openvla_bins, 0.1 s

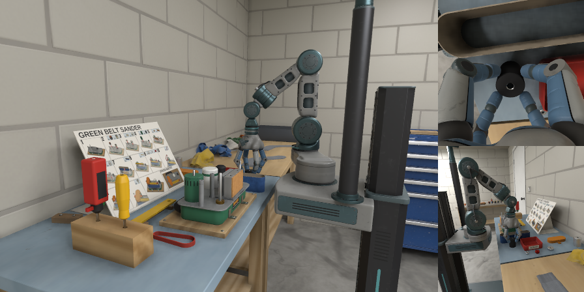R 137 105 1248, -1 99 16, -28 -16 95, 52, tips 0 -36 157, 34 0 158, 0 35 158, -35 0 158. Base. Camera 370, 1 -99 -17

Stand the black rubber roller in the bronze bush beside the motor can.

128 128 128 128 128 128 70 128 129 128 127 128 128 128 127 128 129 128 128 128 128 128
